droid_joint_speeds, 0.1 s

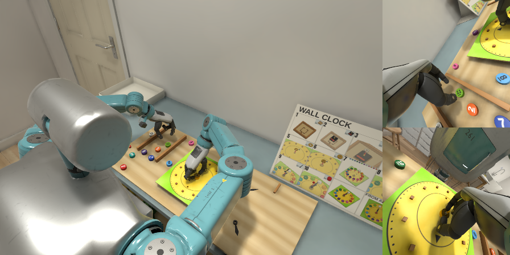R joints 93 0 -94 52 119 -97 -114, 475 -3 42, 1 -1 -100, -97 22 -1, 10, tips 18 29 106, 18 63 108, 7 44 72. L joints 83 59 -76 109 63 -58 30, 557 234 82, 0 0 -100, -91 42 0, 21, tips 15 -22 124, 15 -72 126, 6 -44 74. Torso joints 227. Base. Camera -8 -421 801, 58 52 -62, 64 -77 -4

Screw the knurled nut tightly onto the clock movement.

[-0.04, 0.83, 0.06, 1.18, -0.02, 1.33, 1.86, 1.00, 0.008, 0.018, -0.007, 0.006, -0.020, -0.008, 0.000, 0.001, -0.014, 0.01, 0.01, 0.01, 0.02, 0.00, -0.01, 0.00, 0.78, 0.000, 0.000, 0.000, 0.000, 0.000, 0.000, 0.000, 0.000, 0.000, -0.003, 0.000, 0.000, 0.00]
